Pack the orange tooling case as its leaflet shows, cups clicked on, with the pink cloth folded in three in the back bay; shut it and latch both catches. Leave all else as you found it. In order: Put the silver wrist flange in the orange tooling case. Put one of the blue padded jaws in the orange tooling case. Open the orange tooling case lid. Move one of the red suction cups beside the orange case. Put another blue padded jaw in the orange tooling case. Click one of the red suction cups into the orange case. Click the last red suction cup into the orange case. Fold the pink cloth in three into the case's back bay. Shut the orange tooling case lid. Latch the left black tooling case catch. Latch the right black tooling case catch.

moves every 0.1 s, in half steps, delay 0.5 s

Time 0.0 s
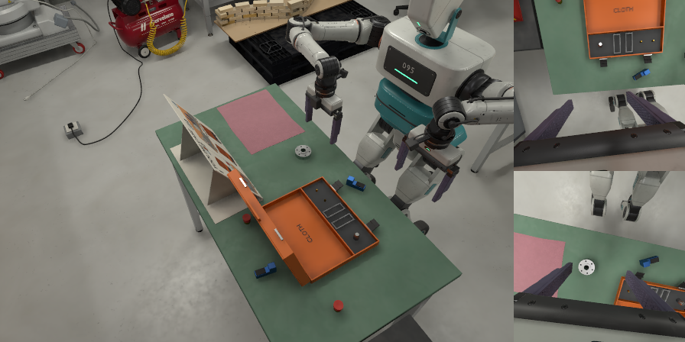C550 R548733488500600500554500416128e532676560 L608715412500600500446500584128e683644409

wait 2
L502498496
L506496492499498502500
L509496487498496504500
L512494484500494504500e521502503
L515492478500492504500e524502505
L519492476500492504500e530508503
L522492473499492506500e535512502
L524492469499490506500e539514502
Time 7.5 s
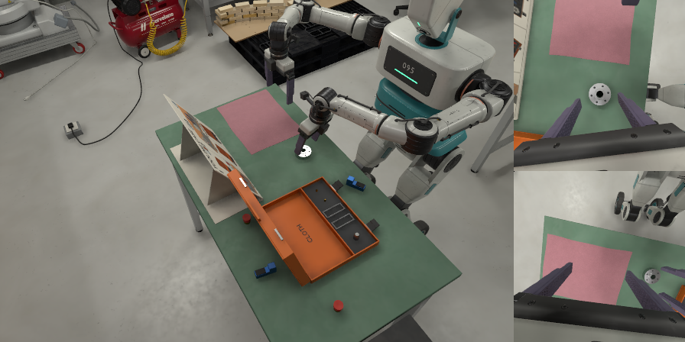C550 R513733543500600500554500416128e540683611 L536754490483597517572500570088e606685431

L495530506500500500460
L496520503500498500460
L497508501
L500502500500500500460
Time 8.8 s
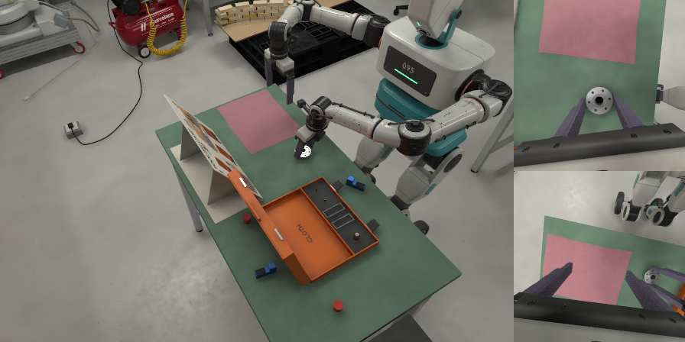C550 R513733543500600500554500416128e540682611 L534765492483597517572500570063e604690434

L527440440498492499500
L535452417501488498500e549470437
L538470401501486498500e558480433
L539484394501484498500e563488435
L540488392499482497500
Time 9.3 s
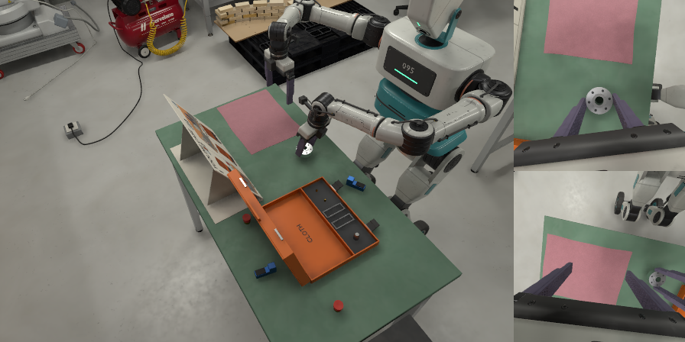C550 R513733543500600500554500416128e540682611 L536758490483597517571500570063e605688432

L538490392498482499500
L538492392498482499500
L540494392500482500500e570500457
L538492392500484500500e570498463
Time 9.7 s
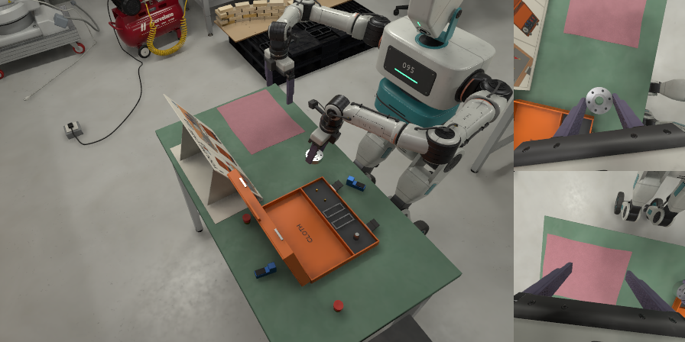C550 R513733543500600500554500416128e540682611 L542749473482597515565500576063e616682419

L538492392500484500500e566496470
L538492392498482499500
L538494392498482499500
L538498392500482500500
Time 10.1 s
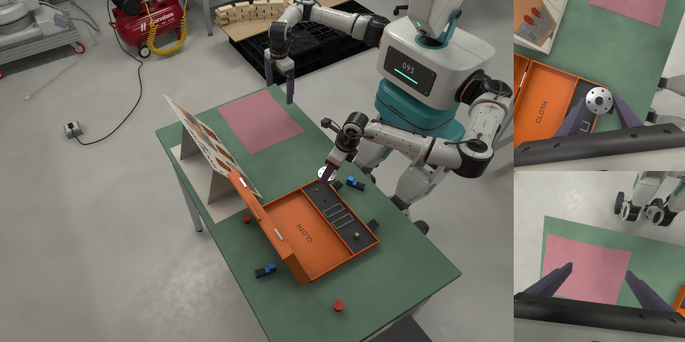C550 R513733543500600500554500416128e540682611 L552747446480597512553500585063e631681406

L538508396500482500500
L534518403500484500500e545504491
L526530430500488500500e529506495
L512534461
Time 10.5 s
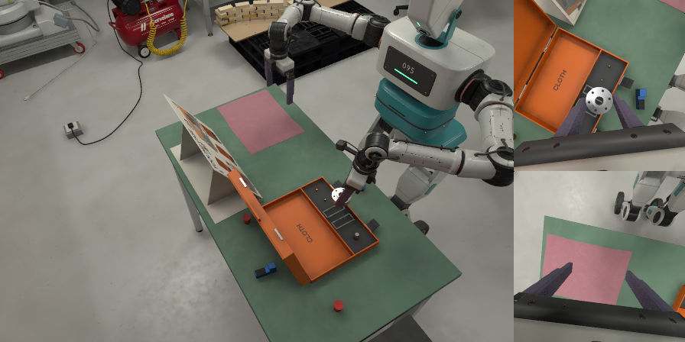C550 R513733543500600500554500416128e540682611 L560745421478597509541500591063e647681399

L505522485497498501500
L502506496
hold
hold
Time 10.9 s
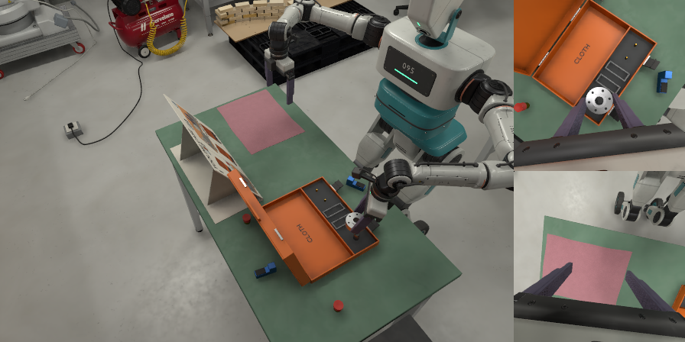C550 R513733543500600500554500416128e540682611 L568748399477597507529500596063e658683396

hold
L499510502
L498522504501498498500
L499530502
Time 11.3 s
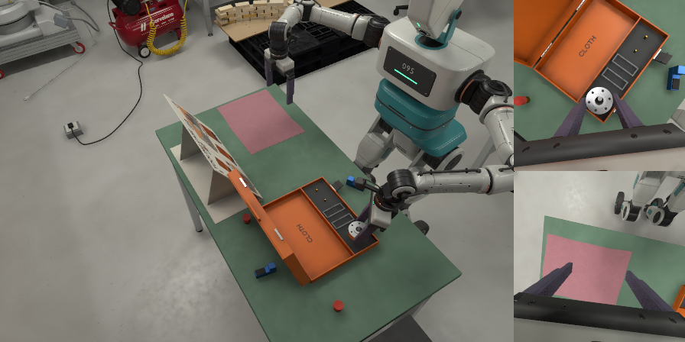C550 R513733543500600500554500416128e540682611 L569752396477597506528500596063e660685395

L500532500
L500526500
L500518500
L499510502
hold
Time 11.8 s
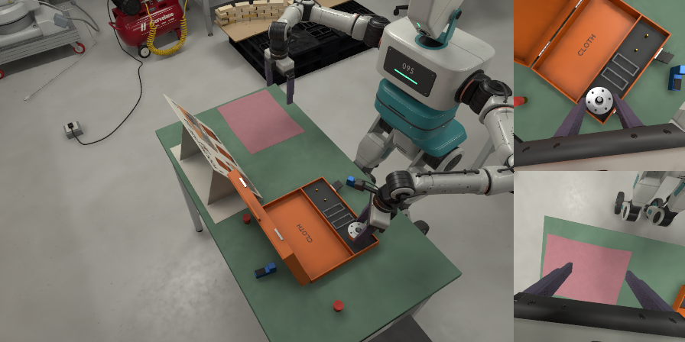C550 R513733543500600500554500416128e540682611 L569755396477597506527500596063e660686395

hold
L500500500502500501510
L500500500502500501509
L500502500500500500500
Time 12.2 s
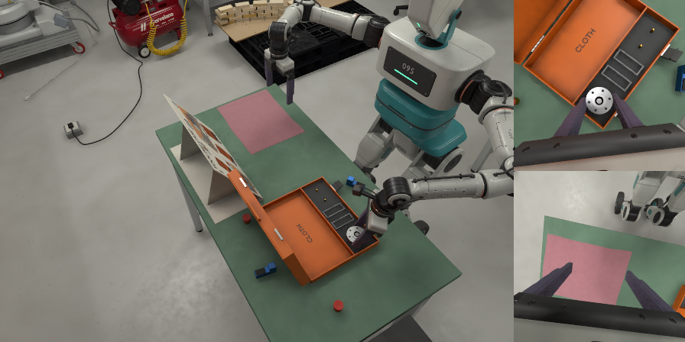C550 R513733543500600500554500416128e540682611 L569761396477597506527500596063e659688395

hold
hold
hold
L500486500
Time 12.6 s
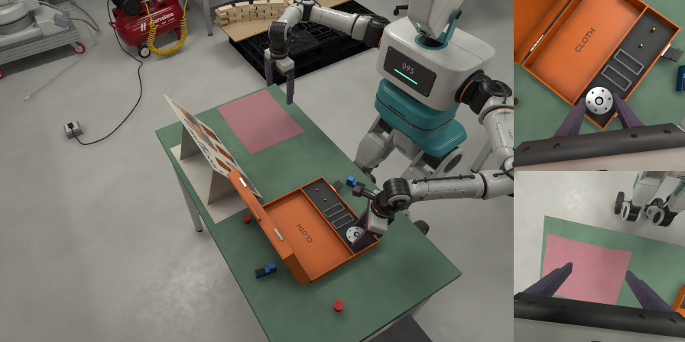C550 R513733543500600500554500416128e540682611 L569761396477597507527499596063e659688395

L500464500
L499446511499502497475
L502438532498504495500
L506446561495508493500e489468504
L509468589494514490500e477470506
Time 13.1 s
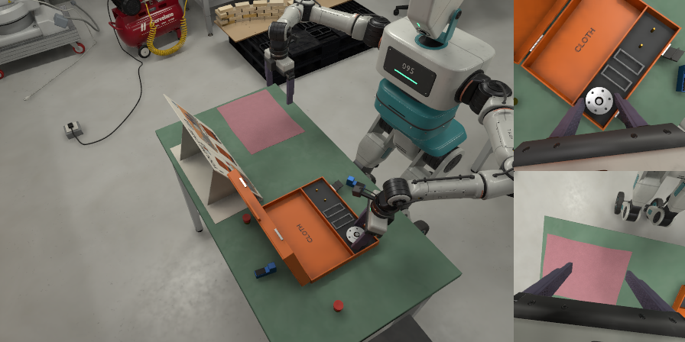C550 R513733543500600500554500416128e540682611 L569761396477597507527500596072e659688395

L511486604495516488500
L513494609495516487500
L513496609495518487500
L513498609495518487500
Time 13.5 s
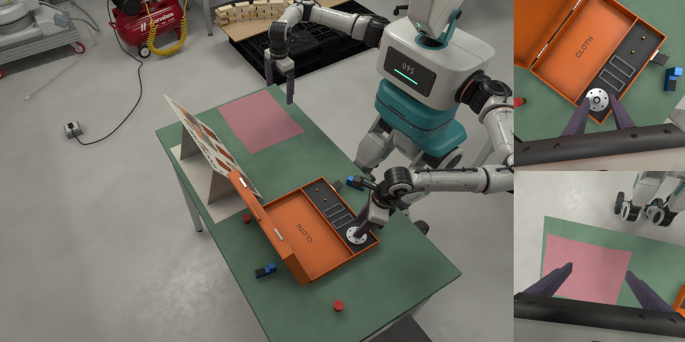C550 R513733543500600500554500416128e540682611 L569751400479598506528500596047e659685395

L512504606497516487500e438482525
L511514604497516487500
L508524582499512488500
L505536549501508494500
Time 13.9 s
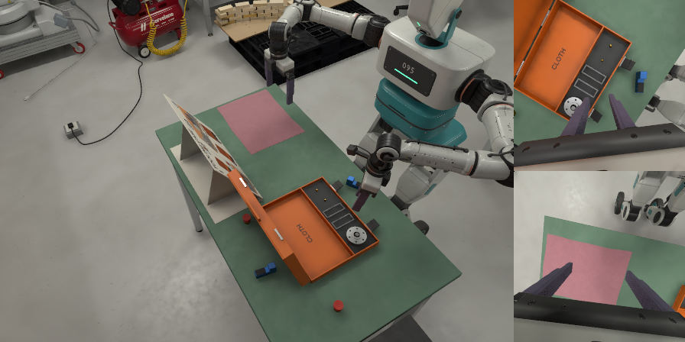C550 R513733543500600500554500416128e540682611 L572746421487599503539502592047e652679397

L503532521
L502516505
hold
L500500500
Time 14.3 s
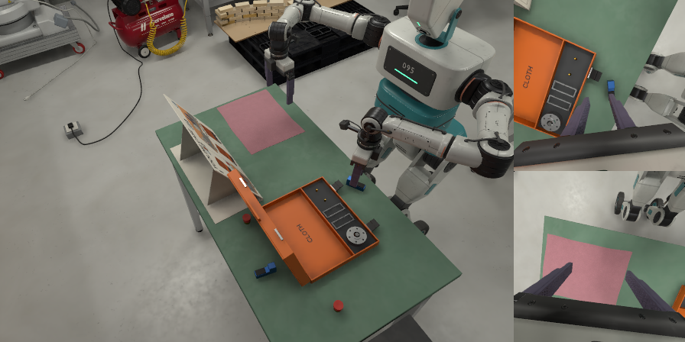C550 R513733543500600500554500416128e540682611 L575747445497600500551502586047e639676403

hold
hold
hold
L500518500
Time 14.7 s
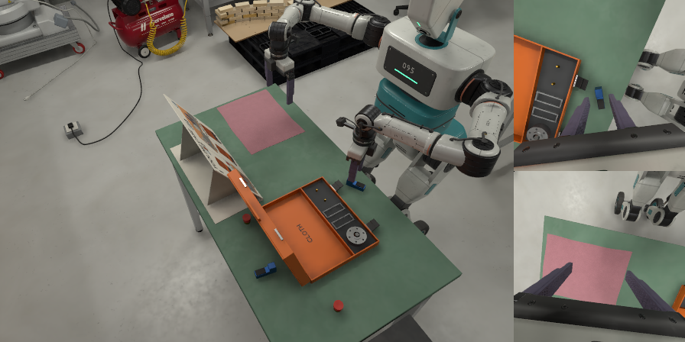C550 R513733543500600500554500416128e540682611 L576753452500600500554500584047e634679405

L502538501
L502546501
L500544500498498499460
L500534500498498499460
L500520500500500500460
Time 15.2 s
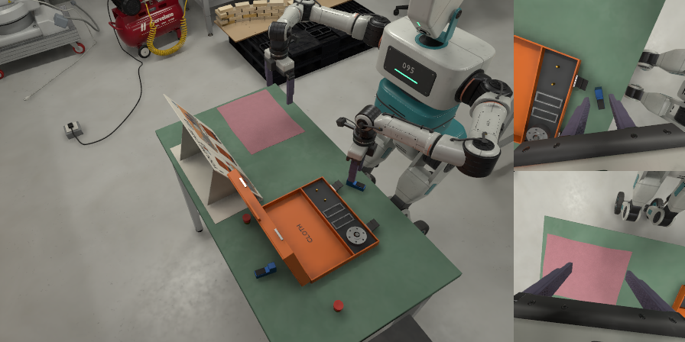C550 R513733543500600500554500416128e540682611 L576753452500600500554500584047e634679405

L500510500502500501460
L500502500500500500477
hold
L500502500
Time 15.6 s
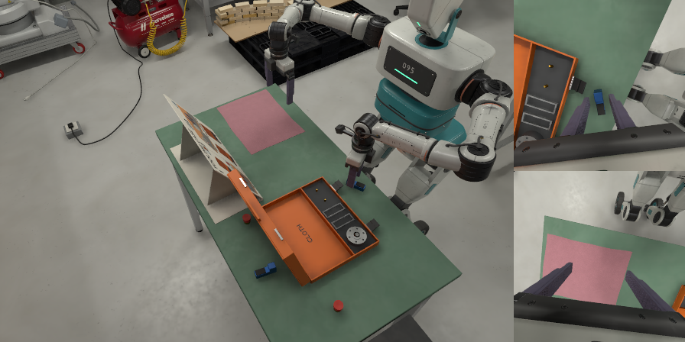C550 R513733543500600500554500416128e540682611 L576762452500600500553500585047e633684405

hold
hold
L500480500
L497458496500498500500e502476501
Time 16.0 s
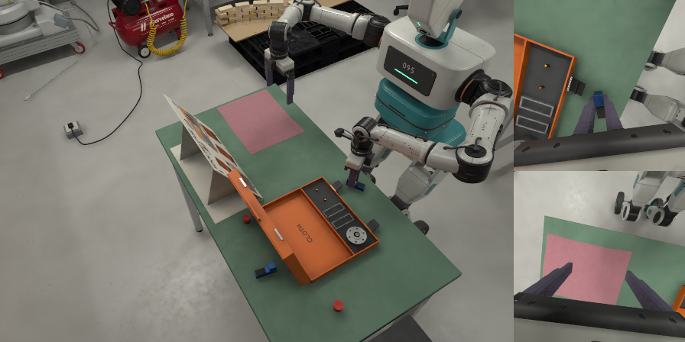C550 R513733543500600500554500416128e540682611 L576765452501600500553500585020e633685405

L487446485500484500500e501468503
L476448468500468500500
L458464446500448500500
L446484429500430500500
L441494422500424500500
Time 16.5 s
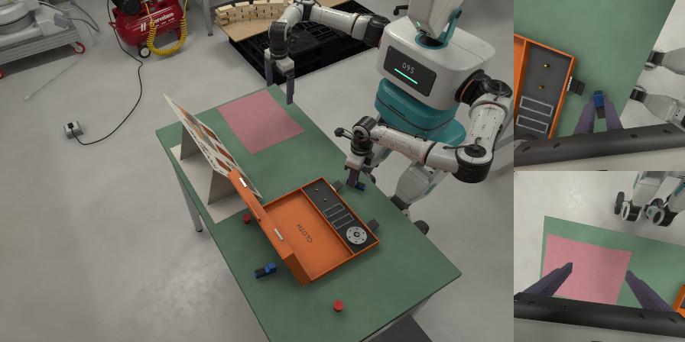C550 R513733543500600500554500416128e540682611 L576763452501600500553500585020e633684405

L442496420497424501500e480498513
L444502423497428501500e477498515
L451510433499436502500e474502516
L465522454499456502500e480510513
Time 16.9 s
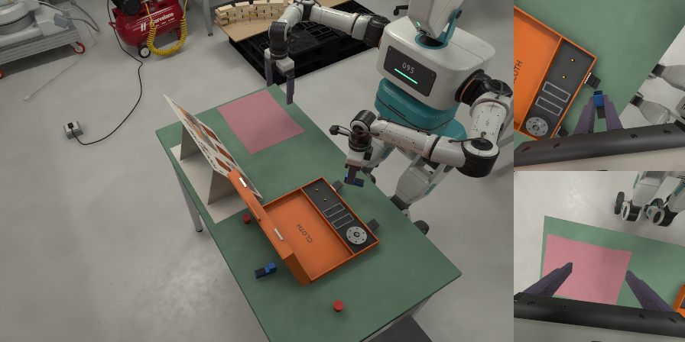C550 R513733543500600500554500416128e540682611 L570753445501600500531500595020e633679405

L481528475497476501500e488518507
L492520489497490501500e496510503
Le500502500
hold
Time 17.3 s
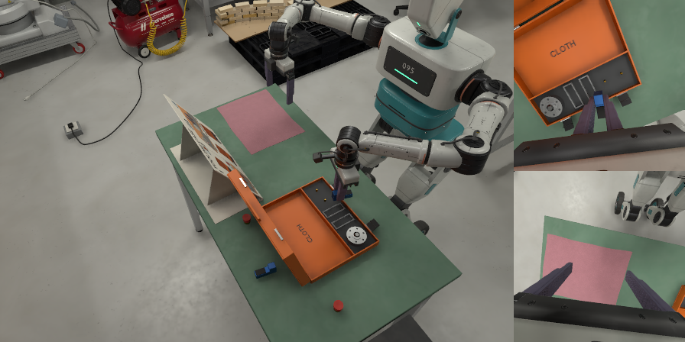C550 R513733543500600500554500416128e540682611 L557752428501600500473500596020e629680408

hold
hold
hold
hold
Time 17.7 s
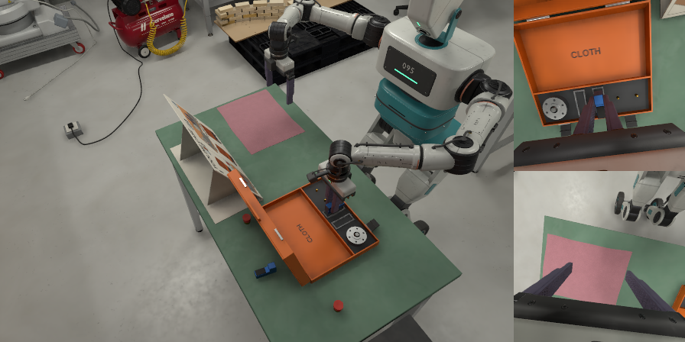C550 R513733543500600500554500416128e540682611 L552756421501600500452500588020e626682410

L500504500
L501510498
L501512498
L500510500501498503500
L500508500
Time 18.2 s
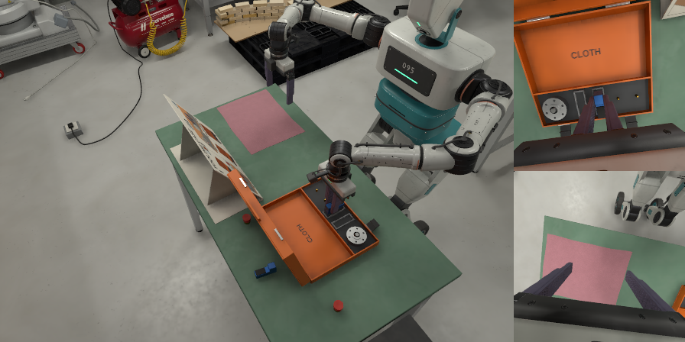C550 R513733543500600500554500416128e540682611 L552757421500600500452500588020e626682410

L500508500500500500500
L500510500
L500510500
L500506500
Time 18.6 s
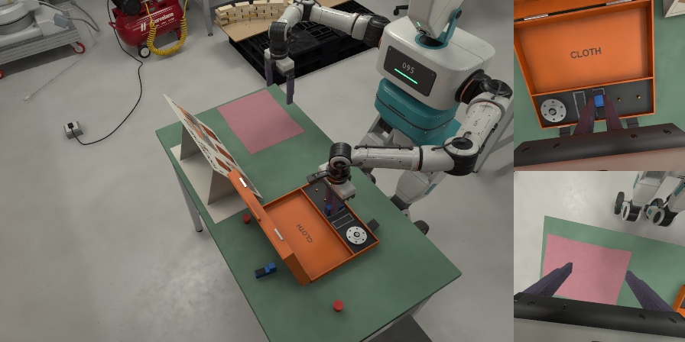C550 R513733543500600500554500416128e540682611 L552759421501600500452500588020e626683410

hold
hold
L500504500500500500510
hold
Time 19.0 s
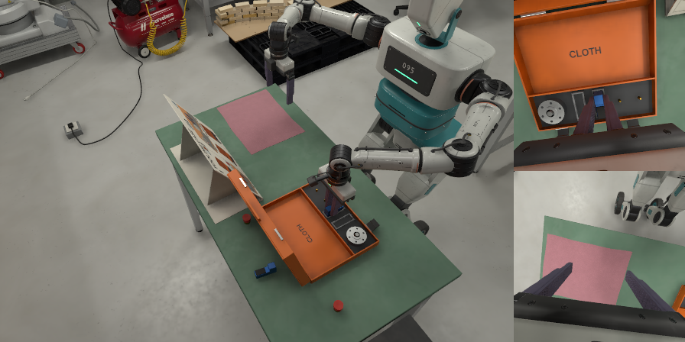C550 R513733543500600500554500416128e540682611 L552761421500600500452500588020e626684409

hold
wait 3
L500486500
L500462500
L493438505500500504540
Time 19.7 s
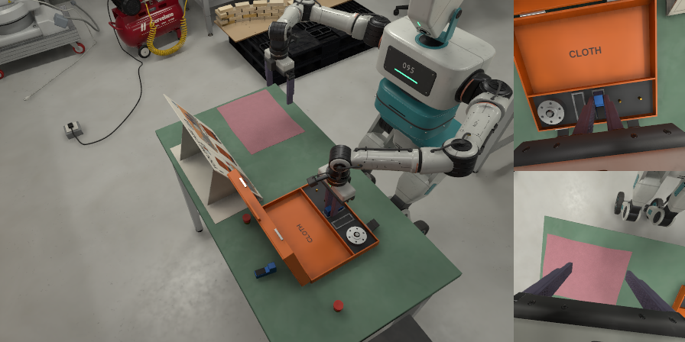C550 R513733543500600500554500416128e540682611 L552761421500600500452500587030e626685410

L476422517500504509540
L455416532499508515540e491458513
L435418546497510523540
L422426555495512529540
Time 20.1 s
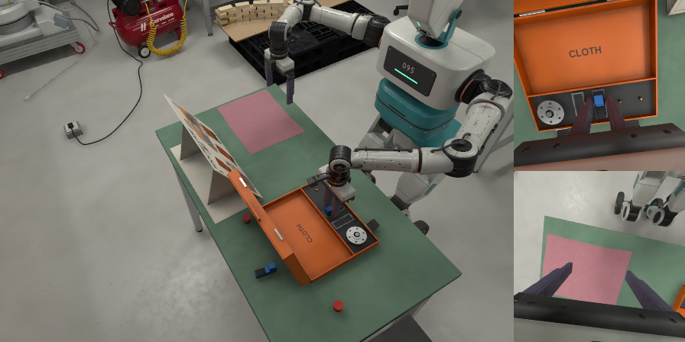C550 R513733543500600500554500416128e540682611 L552761421500600500452500587030e626684410

L415430559493514532539
L412432561495514533500
L411432563494514535500e476474531
L412434561492514534500e474476534
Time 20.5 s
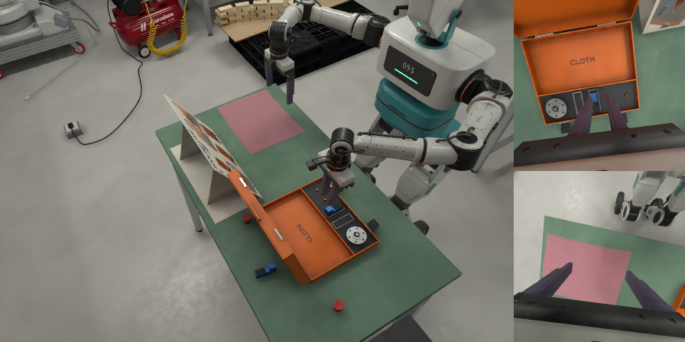C550 R513733543500600500554500416128e540682611 L546744424493600500454496589040e626677411

L412434561490512533500e472480539
L412434561489512535500e472482539
L412430561489512535500e472484542
L414430560489512535500e470484548
